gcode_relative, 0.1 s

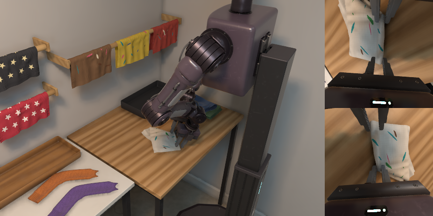R 338 -91 827, 15 34 -93, 67 66 34, 14. L 257 -11 827, 34 14 -93, -67 -66 -34, 22. Base. Camera -287 1061 1822, 44 -72 -54, -84 -53 3

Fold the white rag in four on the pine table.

T1 G91 G1 X-0.7 Y-0.5 Z7.2 A0.0 B0.0 C0.0 S22.0
T2 G91 G1 X-0.3 Y-0.2 Z6.9
